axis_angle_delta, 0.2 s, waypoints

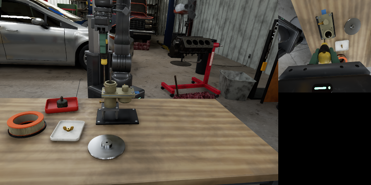R 278 -335 295, 0 0 -100, 64 -77 0, 32. Base. Camera 863 -846 439, -56 73 -39, 77 63 7

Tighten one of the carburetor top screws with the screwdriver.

position: -0.1 0.1 -0.2; rotation: 0.00 0.00 -1.00 29.5; gripper: 2.2
base: 0.0 0.0 0.0
